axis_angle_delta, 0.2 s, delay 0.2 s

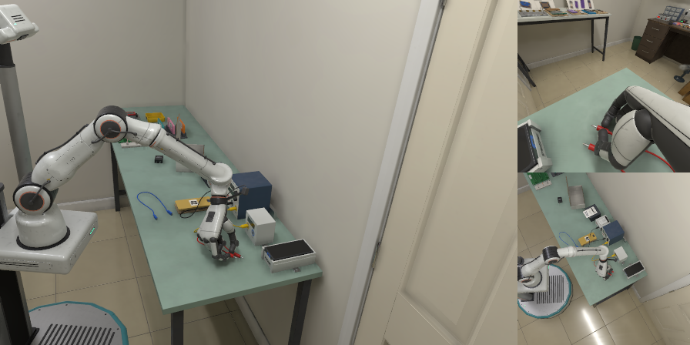R 726 3 21, 46 -5 -89, -52 -82 -22, 0, tips 25 53 155, 26 78 157, 9 64 89, -14 61 80, -30 54 76. Base. Camera 762 -1201 962, 3 90 -44, 100 1 9

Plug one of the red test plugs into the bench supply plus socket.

position: -1.8 5.3 6.3; rotation: -0.29 0.14 0.95 11.9; thumb: 0.4 2.4 -1.3; index: 0.5 -2.2 -1.4; middle: 0.0 0.0 0.0; ring: -0.1 0.0 -0.1; little: 0.1 0.0 0.1
base: 0.0 0.0 0.0
